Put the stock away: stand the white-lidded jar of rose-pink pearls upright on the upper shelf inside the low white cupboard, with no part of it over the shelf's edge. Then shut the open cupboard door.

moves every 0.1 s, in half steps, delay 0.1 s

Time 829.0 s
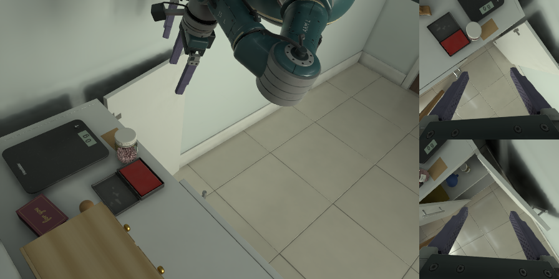C546 R487642492479595478494521598080e521597555 L499626417476596514478481596080e544579363

hold
L498500502
L494502504500502502500
L485506513502508506500
L475510521505512510500
L466512532505516516500e484534509
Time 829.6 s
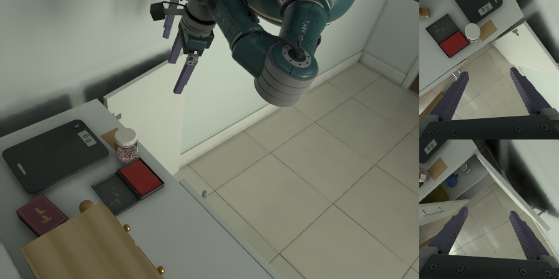C546 R487642492479595478494521598080e521597555 L497626419474595516482479596080e542580364

L460516542507518520500e481548515
L455518551509520524500e483558519
L449518553512520527500e489562523
L447520555512518529500e496572528
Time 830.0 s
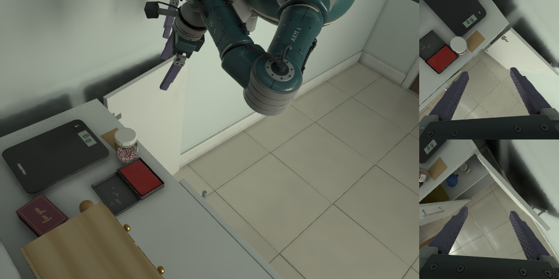C546 R487642492479595478494521598080e521597555 L489630427464590524497473596080e539591368

L447520553514514531500e506580534
L449522547512508533500e518586539
L450524533510502535500e532588542
L455528517506494534500e549586547
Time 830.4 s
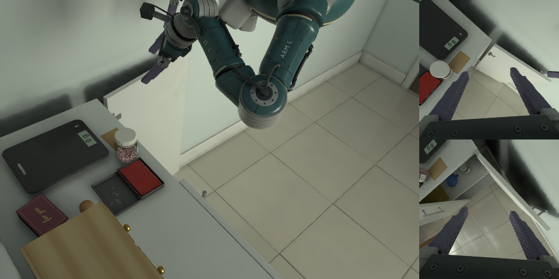C546 R487642492479595478494521598080e521597555 L478634437449579535512466593080e541607375

L464536496502488530500e561580553
L473544475495482524500e573572554
L485552455489478521500e579560556
L499558440483476515500e585548557
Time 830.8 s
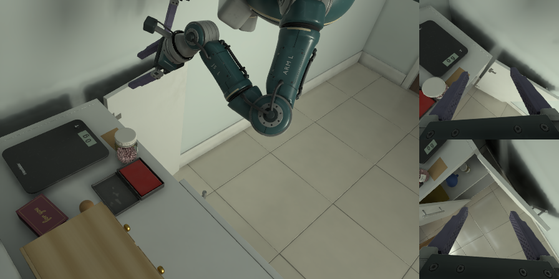C546 R487642492479595478494521598080e521597555 L472641436433567531510468594080e554621385

L514564429478474509500e587536557
L528564424474476503500e583526555
L536560424472478500500e575516550
L540554430474480495500e565508544
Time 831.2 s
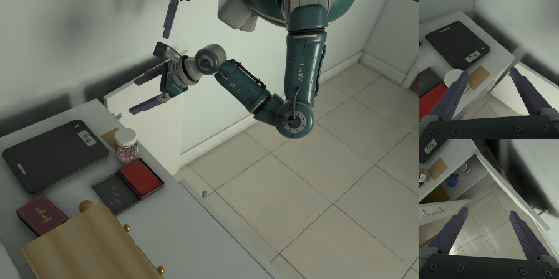C546 R487642492479595478494521598080e521597555 L475653422426566509496482598080e570627395

L543546440476484493500e554502539
L537536452480488493500e542498532
L528524466486492495500e529498522
L515512481492494496500
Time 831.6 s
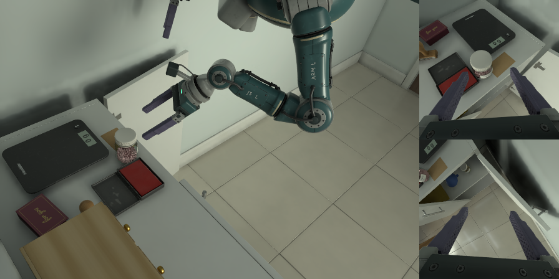C546 R487642492479595478494521598080e521597555 L482662411428569492486497599080e579627401

L508506494
hold
L500500500
hold
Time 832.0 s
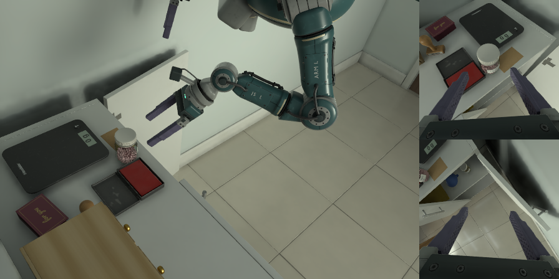C546 R487642492479595478494521598080e521597555 L484663409429570489484500599080e580627402

hold
L496504500
L488512499e489502491
L476524497e475502481
L462538494e463506484
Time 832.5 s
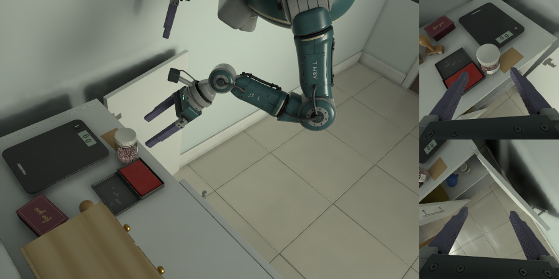C546 R487642492479595478494521598080e521597555 L482665409429570489484500599080e577627401

L452548493e454512497
L445556491e450514507
L445554491e450512509
L452548493e455510511
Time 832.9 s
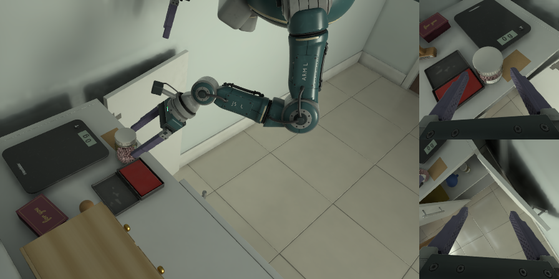C546 R487642492479595478494521598080e521597555 L471676407429570489484500599080e568629401

L464534496
L476524497
L488514499
hold
